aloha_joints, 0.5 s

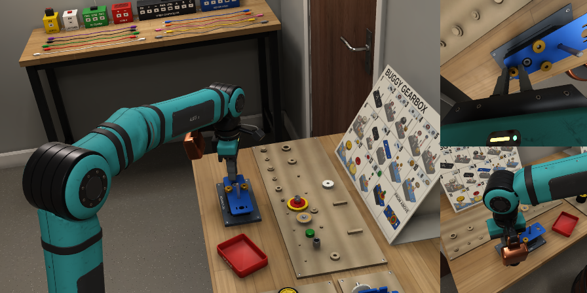R joints 8 7 100 0 73 -111, 714 -89 65, 0 0 -100, -97 -22 0, 20. Camera -428 -597 928, 77 36 -53, 37 -93 -10
[0.136, 0.122, 1.739, 0.002, 1.273, -1.932, 0.18]

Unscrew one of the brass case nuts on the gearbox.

[0.134, 0.125, 1.735, -0.002, 1.282, -2.891, 0.00]
